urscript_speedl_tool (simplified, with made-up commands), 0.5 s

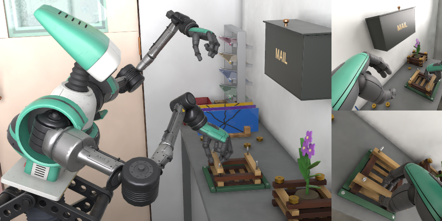R 138 568 1301, 0 100 1, 100 0 4, 14, tips 15 31 124, 24 60 126, 6 61 125, -10 43 56, -22 42 51. L 134 289 1615, 2 82 -57, -82 35 46, 32, tips 15 -23 125, 24 -70 126, 6 -70 126, -10 -40 66, -21 -39 60. Base. Camera 641, -1 29 96, 100 4 0

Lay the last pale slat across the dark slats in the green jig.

right: speedl(in_tool([0.000, 0.000, 0.027, 0.00, 0.00, 0.00]), a=5)
right: rq_move(254)
right: set_thumb([-0.002, -0.014, 0.004])
right: set_index([0.002, 0.010, 0.004])
right: set_middle([0.000, 0.004, 0.003])
right: set_ring([0.000, 0.000, 0.000])
right: set_little([0.000, 0.000, 0.000])
left: speedl(in_tool([0.000, 0.000, 0.000, 0.00, 0.00, 0.00]), a=5)
left: rq_move(171)
left: set_thumb([0.000, 0.000, 0.000])
left: set_index([0.000, 0.000, 0.000])
left: set_middle([0.000, 0.000, 0.000])
left: set_ring([0.000, 0.000, 0.000])
left: set_little([0.000, 0.000, 0.000])
set_base([0.000, 0.000, 0.000])
